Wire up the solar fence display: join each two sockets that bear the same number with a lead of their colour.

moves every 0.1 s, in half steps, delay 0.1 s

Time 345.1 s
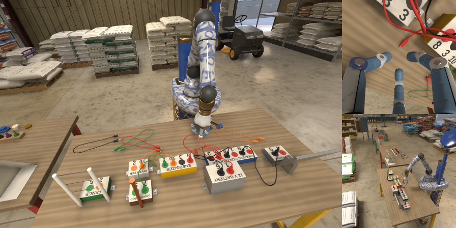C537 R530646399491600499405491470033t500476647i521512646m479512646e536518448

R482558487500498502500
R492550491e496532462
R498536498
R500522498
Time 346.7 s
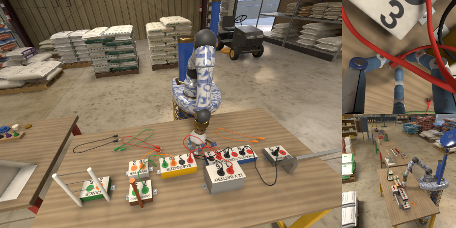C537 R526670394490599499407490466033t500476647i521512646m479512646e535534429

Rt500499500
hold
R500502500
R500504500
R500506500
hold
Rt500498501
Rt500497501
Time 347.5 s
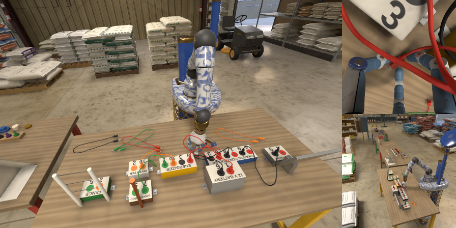C537 R526670394490600498406491466032t500477646i521512646m479512646e535534429

R498506500500500502500
hold
R500504500t500499501i498499500m502499500
R500502500t500506501i493496500m507496500
R498500500t500509501i490495500m510494500
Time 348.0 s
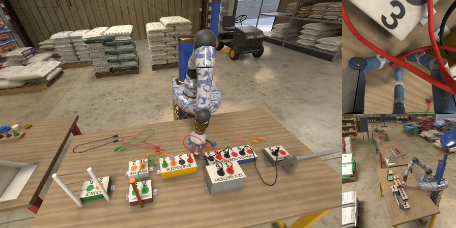C537 R526670394490600499407490466031t500477646i521512646m480512646e535534429

R498500500t500510501i490494500m510494500
Rt500501500i497498499m503498499
Rt500503497i495496496m505496496
Rt500507495i491494493m509494493
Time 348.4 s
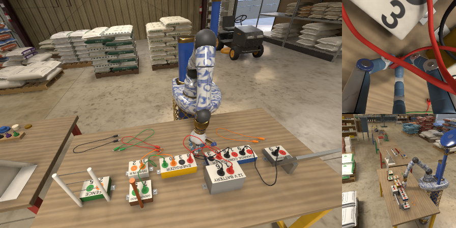C537 R526670394490599498407490466016t500483647i514508647m487508647e535534429

Rt500506497i494495496m506495496
Rt500505498i498497499m502498499
R500492500m500498500
R500486500500498500500
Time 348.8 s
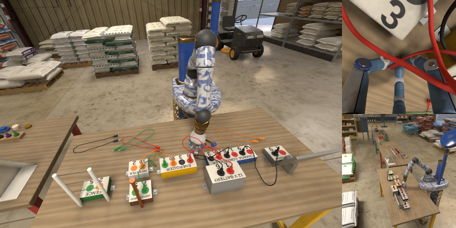C537 R526670394490599499407490466014t500483646i512508645m489507645e535534429

R497480505500494500500i498496498m501497499
R493480509500486500500
R487486518500468498500
R480494528502454498500
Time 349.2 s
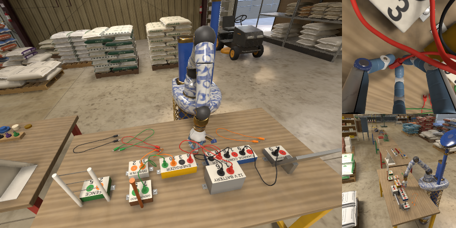C537 R525666396490599497410490458014t500483646i512508645m489507645e534531432

R475500531502446498500t500506497i498495498m501496498
R477502532500444498500t500507497i497494498m502495498
R477502534500444500500t500508496i496494497
R475502535500444500500i496494497m503494498
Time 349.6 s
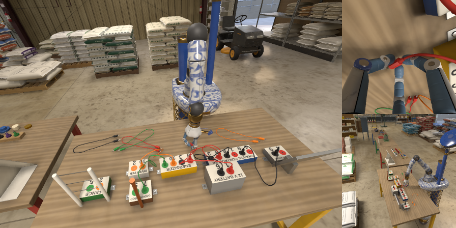C537 R520666402493600494433491426013t500483646i512507645m489507645e527528435

R477502534500442500500t500509496
R477502532500444500500
R481506530500452500500
R486512523498464500500
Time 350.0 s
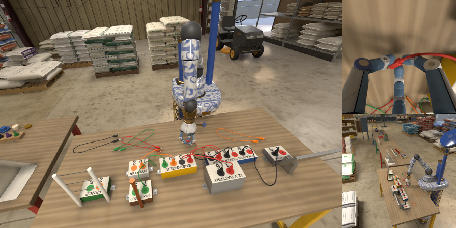C537 R515667409495600492469491405013t500483646i512507645m489506645e521526438

R492514512498478500500t500508497i492495496m507496496
R497514505500492502500t500506498i494496497m506497497
Rt500505498i496497498m504497498
R500504500
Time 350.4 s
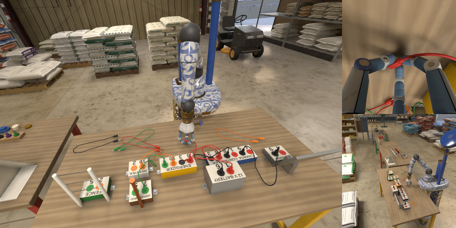C537 R514670412496599490482490402012t500483646i511508645m490507645e520528437

hold
hold
hold
Rt500503498i499498499m501498499
Rt500498500i504501501m495502501
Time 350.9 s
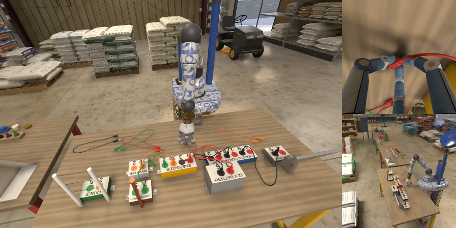C537 R514670412496599491482490402013t500483646i511508645m490507645e521528436

Rt500496501i507503502m491504502
Rt500496501i508503502m491504502
hold
Rt500497500i502501500m498501500
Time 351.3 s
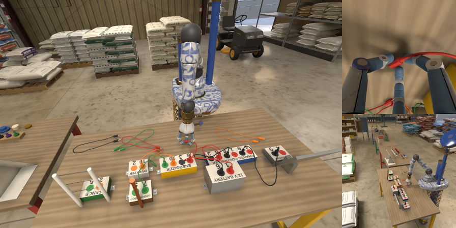C537 R514670412496599491482490402024t500480647i517510646m483510646e521528436

hold
hold
hold
R500498500
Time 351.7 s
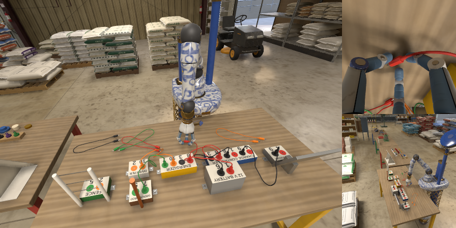C537 R514670412496599491482490402028t500478646i519511646m481511646e521528436

R500490500
R500478500500498500500
R502454500503490506500t500501500
R504432499509480515500e503456554
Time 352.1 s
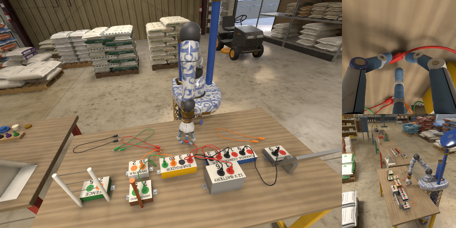C537 R514668412496599491482490402029t500477647i519511646m481511646e520527438

R508414499516464524500
R510404498526452532500
R514416498532446535500
R518438497539442536500
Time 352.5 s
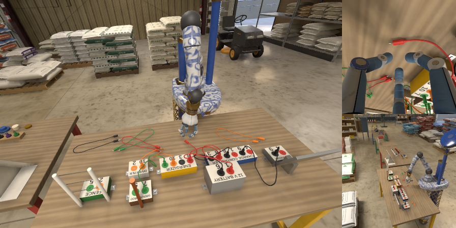C537 R515650412481598499508500400028t500478647i519511646m481511646e523517451

R517466495544442533500
R517486495550444532500
R518500497554446529500
R518510497555448527500
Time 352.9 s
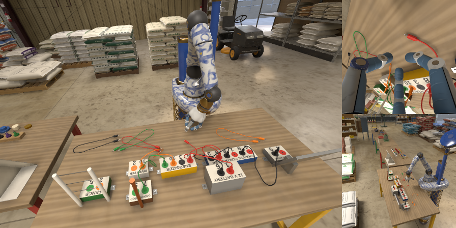C537 R518641412455588514543536417028t500478647i519511646m481511646e529519446

R518530499555454523500
R518552499554460521500
R516570499545470517500
R512578498532480511500e525596433
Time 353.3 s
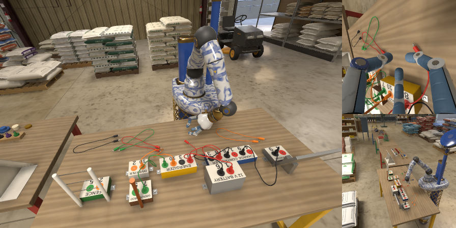C537 R521647412433569527556571458028t500478647i519511646m481511646e537534429

R506568501519488505500
R502554502509494503500
R502536500502498500500
R502522500
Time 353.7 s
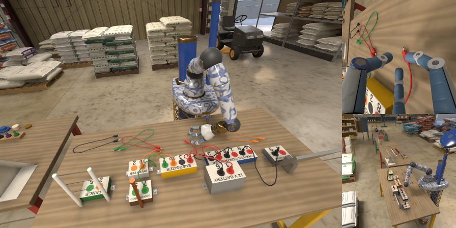C537 R522661412426560531555580477028t500478647i519511646m481511646e541551418

R500510500
hold
hold
hold
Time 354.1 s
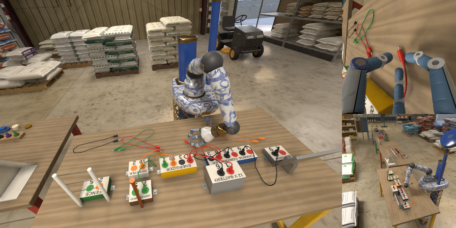C537 R523664412426560531556580477028t500478647i519511646m481511646e542553417

R500492498500510498500
R499486496498520498500
R497478492498534498500
R498472490500546500500
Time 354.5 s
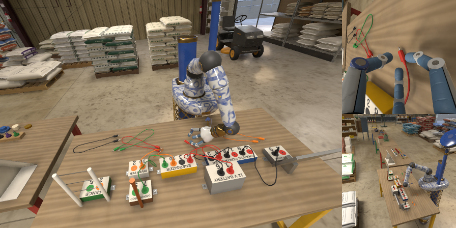C537 R523662412431561538554579471028t500478647i519511646m481511646e540552417

R498480488502544500500
R496494490502534502500
R497512496502522502500
R500524498
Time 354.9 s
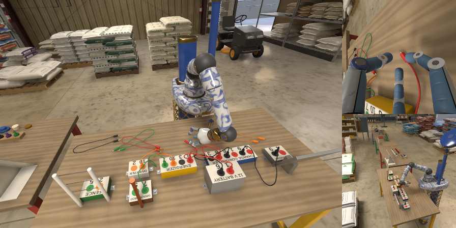C537 R523659410444561556543579457028t500478647i519511646m481511646e534554416

R500526500500502502500
R500518500
R500510500
hold
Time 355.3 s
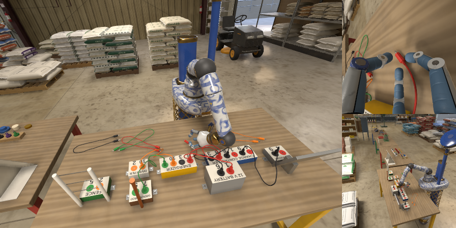C537 R523664410445560558541580456028t500478647i519511646m481511646e534559414

hold
hold
R485506505
R471514509500500498500e477504498
R471520509
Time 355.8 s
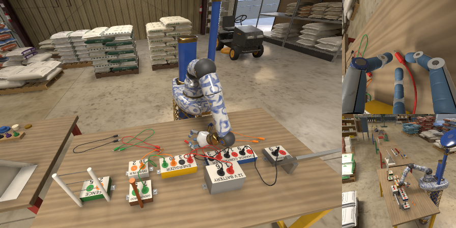C537 R521664410445560558541580456028t500478647i519511646m481511646e534559414

R479522508
R489522506
R495518505
R496510503
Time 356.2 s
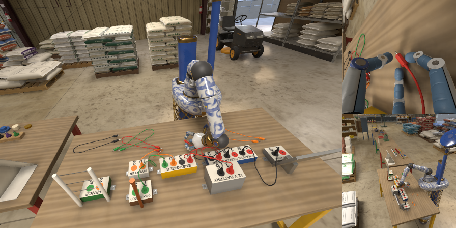C537 R517669412445560558542580456028t500478647i519511646m481511646e530562413

hold
Rm499503501
Ri501503501
Rt500503500i499502501m501502501
R500504502t500508500i494499501m506499501
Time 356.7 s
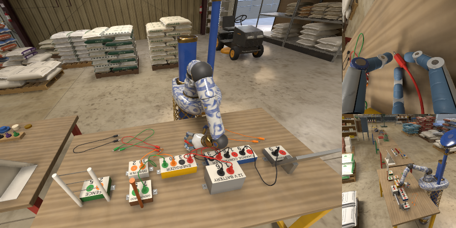C537 R516670412445561558542579456026t500478647i519509646m482509645e530562413

R500506502t500505500i497500501m503500501
R500508502t500504498i494499498m505499498
R498506500t500507497i490497496m510497496
R498504500t500508496i489497495m511497495
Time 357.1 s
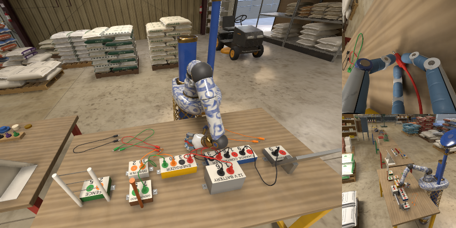C537 R517671412445561558542580456014t500485645i514505645m486505645e531563413

hold
R500502500t500503499
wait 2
R500500500
R500492500i490499496
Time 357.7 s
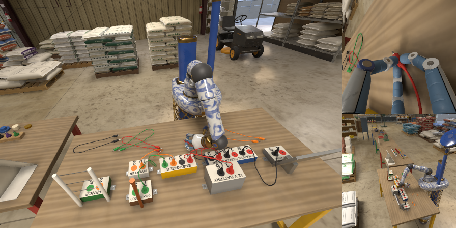C537 R516671412445560558542580456008t500490644i513503644m488504644e531563413

R500484500
R500476502
R500470502
R500466500
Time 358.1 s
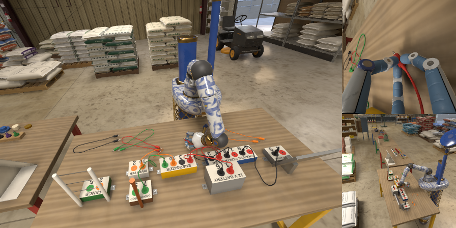C537 R516667412445561558542579456008t500491644i513504645m488504644e530561413

R500466500t500501500
R500478500
Rm510499496
Rt500501499
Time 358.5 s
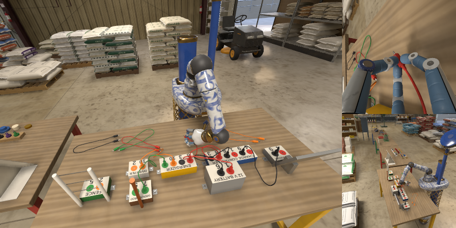C537 R516662412445561558542579456008t500491644i513504645m488504644e530555416

hold
R500498500
R502490500
R504478497497500496500
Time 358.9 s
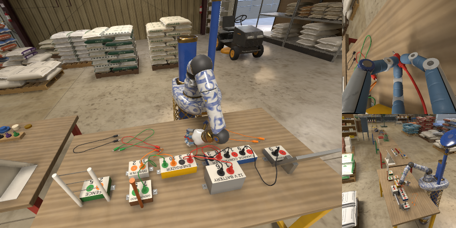C537 R516662412445561558542580456008t500491643i513504645m488505645e530555415

R515460491493498485500
R530442485487496472500i489499496
R547430476478494457500e461414559
R559428468473492446500e452410573
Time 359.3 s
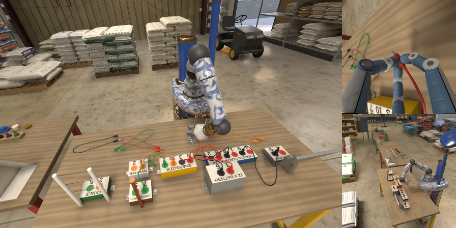C537 R522652409454572552554569452008t500491643i513504645m488505645e528546421

R569440462468488441500i489498495
R576458459463486437500m511498495
R580478458460484434500
R582490456458484434500t500500501
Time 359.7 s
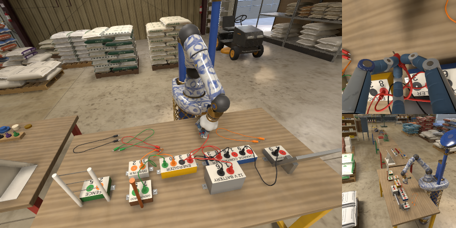C537 R538642401488595528581526447008t500491643i512505645m488505645e519529436

R583496453457484436500t500501499i491497495m509497496
R585498453455484441500t500502499
R587494453454486447500i490497496m510497496
R587490453457488452500
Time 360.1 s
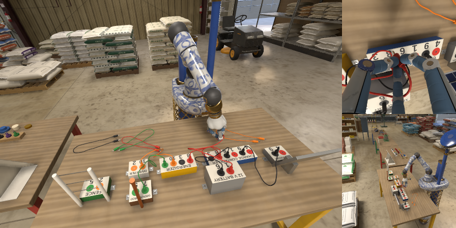C537 R557641390529596498587473458007t500491643i512504645m487504645e507527443

R576494459467492461500
R561504465477494471500t500502499
R539520479485496482500
R521536490492500491500
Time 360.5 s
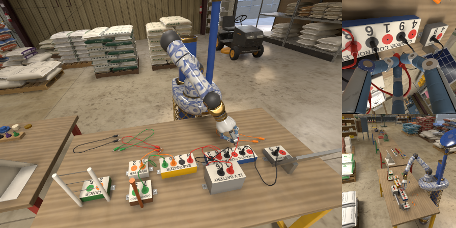C537 R573640382551584481579446472007t500492643i512504645m487504645e498534440

R508544497497500496500
R504542499
R500532500
R498520500
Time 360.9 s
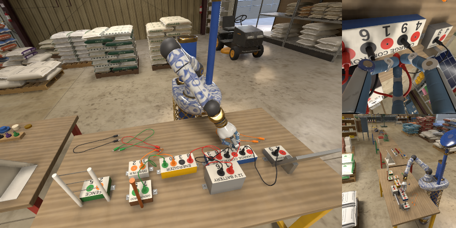C537 R574649381553582480578443473007t500492643i512504645m487504645e497541434

hold
R500502500
hold
hold
R498510502498500498500
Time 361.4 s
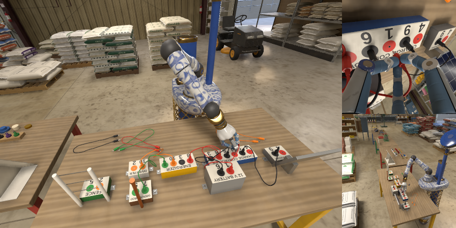C537 R574651381553582480578443473007t500492643i512504645m487504645e497542433

R498520502495500497500
R498518502
R498512502
R500510502
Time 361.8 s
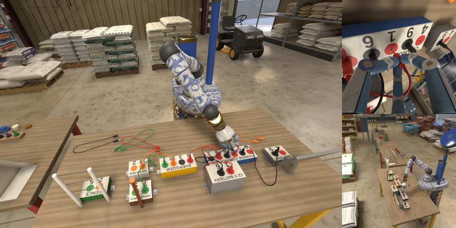C537 R574654381554581478577442474007t500492643i512504645m487504645e496544432

R500510500
hold
R500502500
R500502500
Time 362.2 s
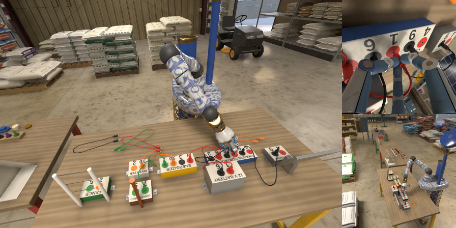C537 R574656381554581478577442474007t500492643i512504645m487504645e496546431

hold
hold
R500504500
R500508500
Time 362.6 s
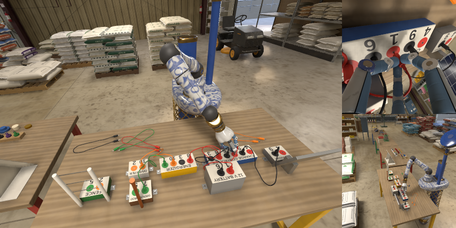C537 R574656381554581478577442474007t500492643i512504645m487504645e496546431

Ri490497495
R500504500
hold
hold
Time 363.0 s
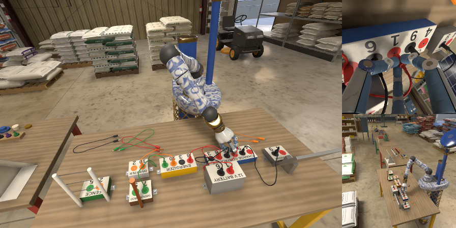C537 R574657381554581478577442474007t500492643i512504645m487504645e496546431

Rt500501500i491498496m509498496
R502500500t500495502i497501499m503502499
Rt500489503i504505501m497505501
R502500500500500502500t500488503i506506501m495506501
R502496500506500513500i506506501m495506501
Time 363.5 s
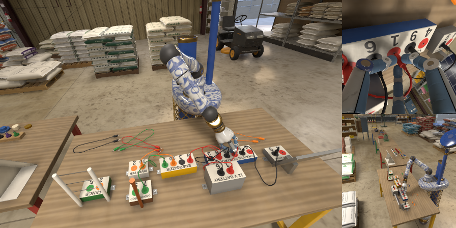C537 R574657381554581478577442474015t500485645i514507646m486506646e497546430

R504492499511500527500i504503501m495505501
R508488499515502538500i501501500
R508486499518502544500
R508484497518502546500
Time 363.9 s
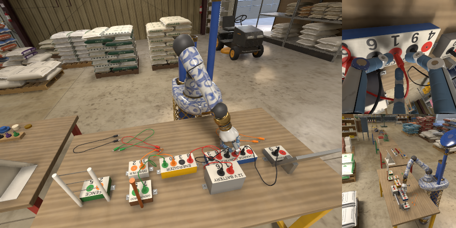C537 R574656381536592485587461470027t500479646i518510647m481512647e512537430

R508484497518502544500m500500501e603486499
R508486497517500542500m501500500
R505490495514500536500
R504494497508500523500m500500499
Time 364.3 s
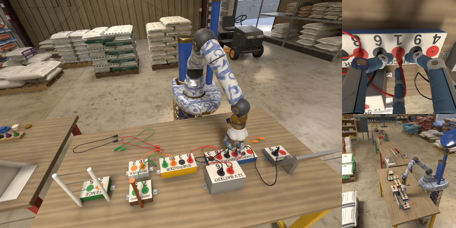C537 R575653381507600497594493467026t500479646i518510646m481511647e534533430

hold
hold
R500500500m500500501
Rt500502500i498499500m501499500
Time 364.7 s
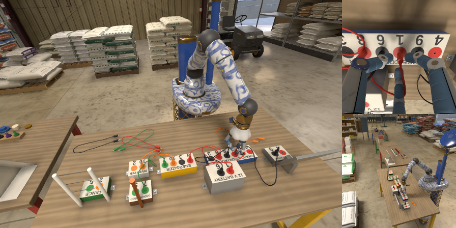C537 R575652381500600500594500466026t500479646i518510646m482511646e539534429

R502498498t500504500i496498500m504498500
R504496497t500504500m504498500
Rt500504500i496498500m504498500
Rt500504500i496498500m504498500
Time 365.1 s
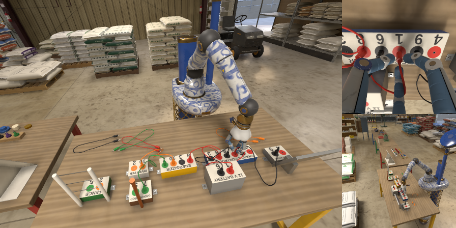C537 R576652381500600500594500467018t500483646i515509646m485509646e539534429

R500502500t500504500i496498500m504498500
Rt500504500i496497500m504498500
R500508500t500504500i496497500m504498500
R500514500t500504500i496497500m504498500
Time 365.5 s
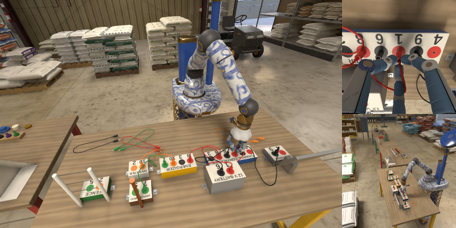C537 R576652381500600500594500467008t500488646i511506647m489506647e540534429

R500518500t500505500i495498500m504498500
R498520500t500503499i495498498m504498498
R498524500t500506497i491496496m508495496
R500524500t500507496i491495495m509495495
